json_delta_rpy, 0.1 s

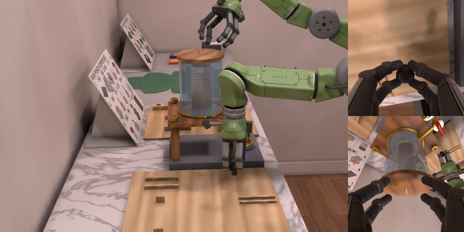R 611 -97 379, 34 51 -79, -83 57 0, 55, tips 19 -36 146, 18 35 146, -18 35 146, -18 -35 146. L 526 190 80, 0 -1 -100, -8 -100 1, 8, tips 19 10 146, 18 -13 146, -18 -16 146, -18 12 146. Base. Camera 446 1439 697, 18 -92 -35, -98 -18 -4

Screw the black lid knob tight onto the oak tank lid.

{"right": {"grip": 0.44}, "left": {"position": {"x": 1.0, "y": -0.6, "z": 2.3}, "grip": 0.00}}
